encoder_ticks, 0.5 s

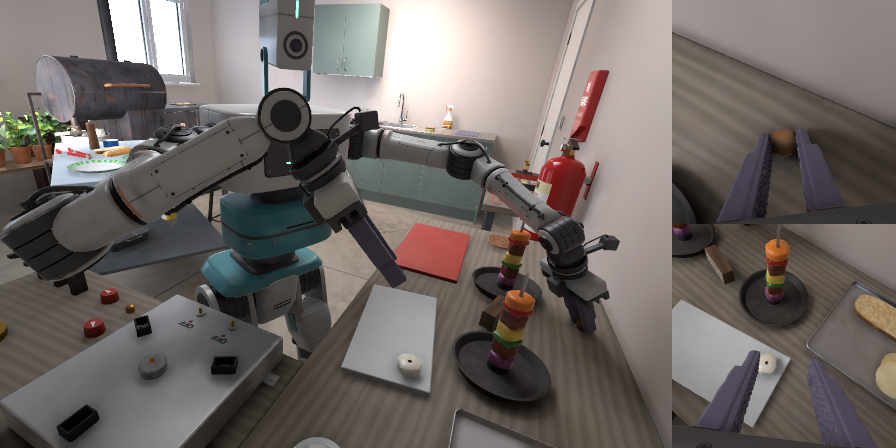R joints 77 46 -52 114 -95 82 12, 492 -95 242, 37 49 -79, 80 -61 0, 50. L joints 89 29 -111 52 69 -69 -89, 678 405 19, 28 45 -85, 85 -53 0, 25. Torso joints 372. Base. Camera 762 -461 490, -68 63 -39, 66 75 6
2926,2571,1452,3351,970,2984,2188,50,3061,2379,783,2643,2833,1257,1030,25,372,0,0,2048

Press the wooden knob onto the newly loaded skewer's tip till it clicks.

2926,2571,1452,3351,970,2984,2188,50,3124,2405,788,2732,2841,1191,1054,0,372,0,0,2048
